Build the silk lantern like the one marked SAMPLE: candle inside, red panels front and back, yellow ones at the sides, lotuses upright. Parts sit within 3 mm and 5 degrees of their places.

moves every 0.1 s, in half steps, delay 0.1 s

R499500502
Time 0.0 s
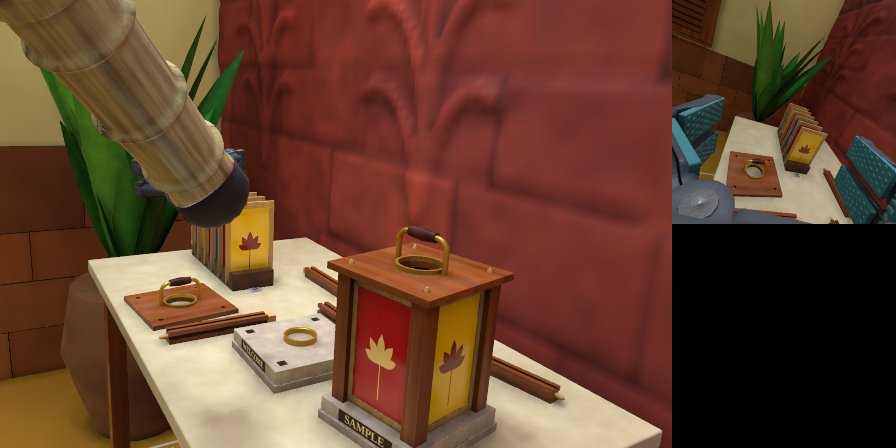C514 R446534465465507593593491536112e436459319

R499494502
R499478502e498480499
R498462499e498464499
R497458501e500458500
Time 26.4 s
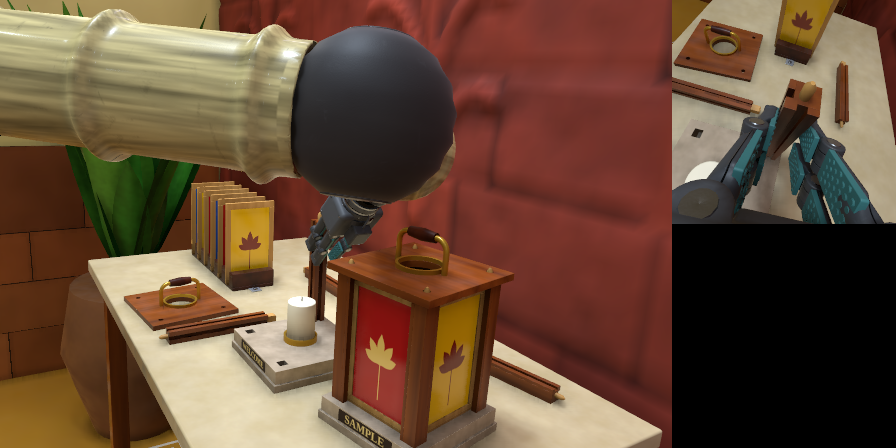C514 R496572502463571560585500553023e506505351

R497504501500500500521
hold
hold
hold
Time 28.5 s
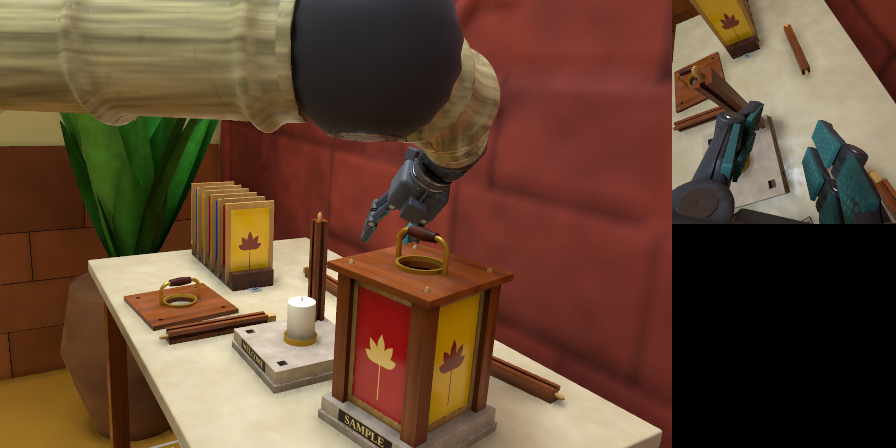C514 R524563494466576556592540501052e506494350

R539510494485528517500
R537510493485528517500
R536512491485528517500
R536512491487528518500
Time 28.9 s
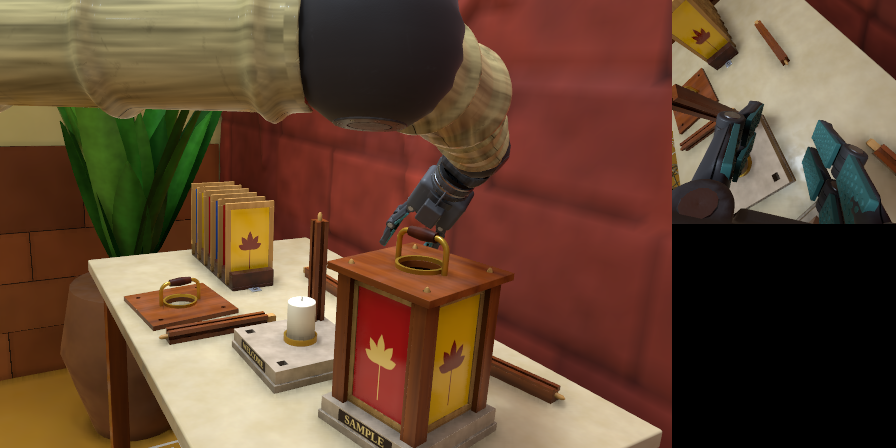C514 R532565492467577554583551477052e507492353

R536514491486528519500
R535514489484530518500
R533514488485530517500
R533514488485528517500
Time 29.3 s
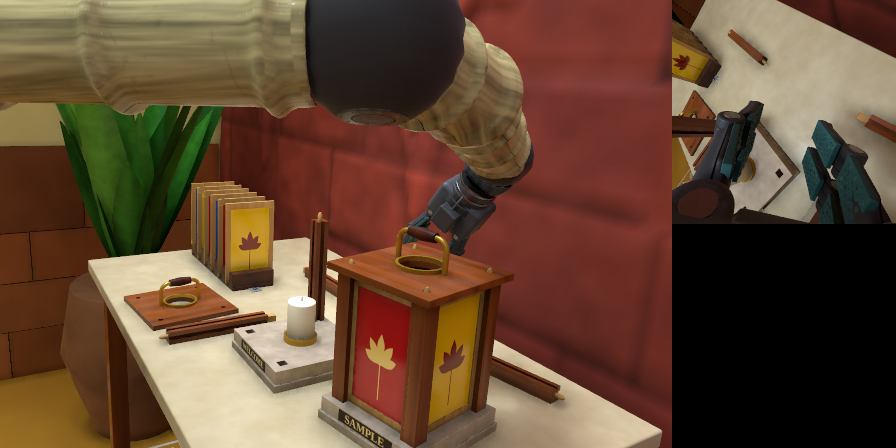C514 R541568490468579552567558454052e507491356

R533516488485528517500
R533516488485528517500
R532516487485528517500
R530514486485530517500
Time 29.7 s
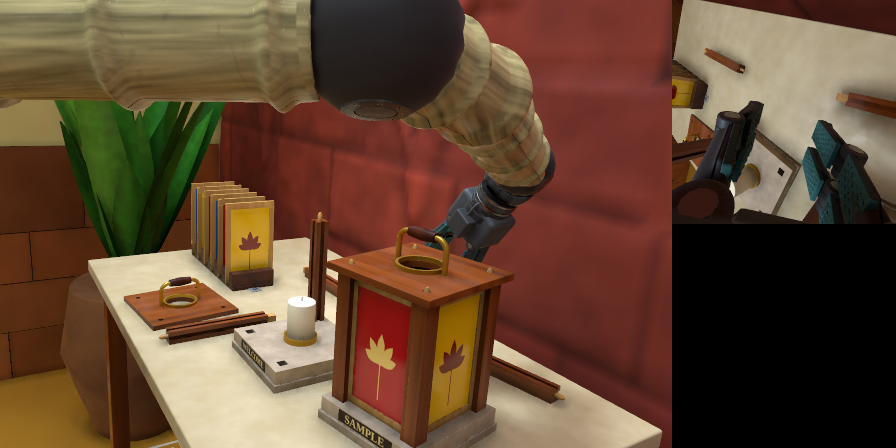C514 R548572487468580550547560435052e508491359

R530518486485530517500
R530518486485528517500
R530518486487528518500
R531518484485528517500
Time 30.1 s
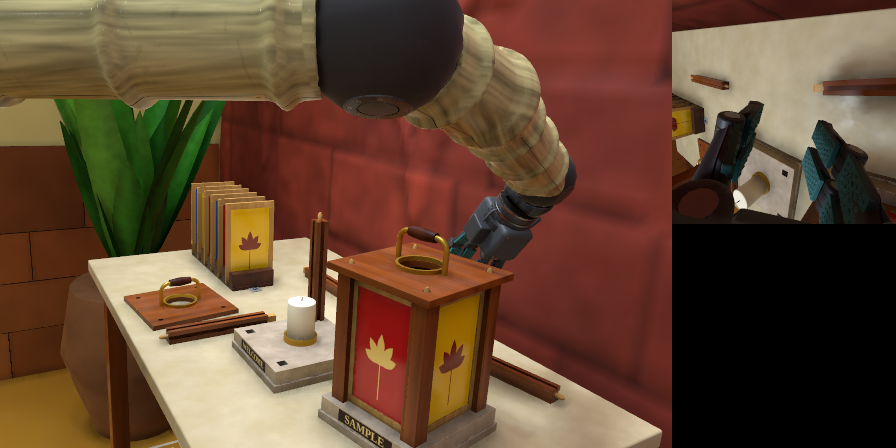C514 R555576484468581548523556420052e508491362

R529518483484530518500
R528518485485530517500
R527522486485528517500
R527520486485528517500
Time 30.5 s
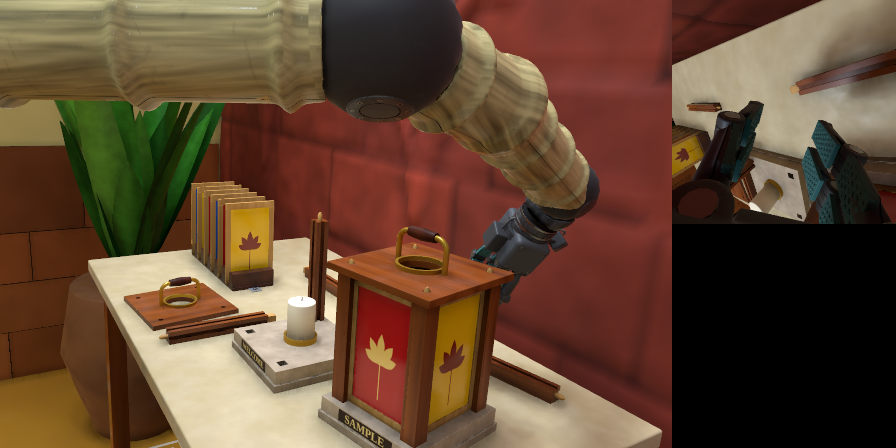C514 R562580480467582546496548412052e509492366

R528522485485530517500
R528522482485530517500
R527520483485528517500
R527520483485528517500e501520517
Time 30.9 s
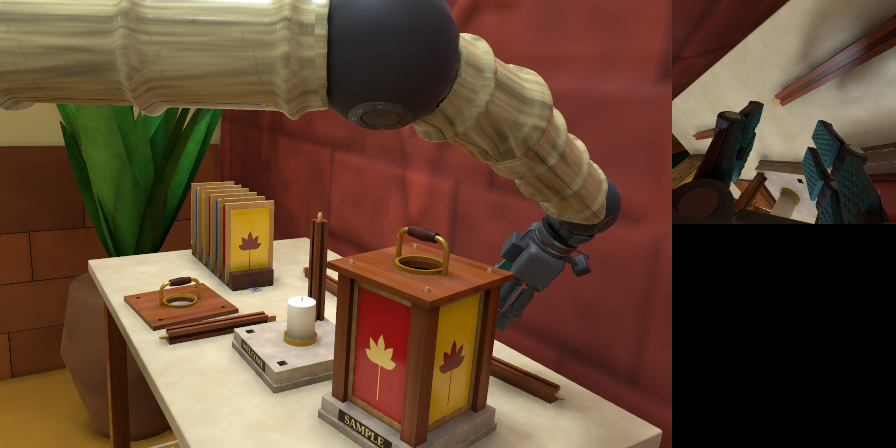C514 R568585476466583545471536411052e509494370

R528520485485530517500e502530513
R528522485485530517500e499530516
R528522485483528516500
R526524485483528516500
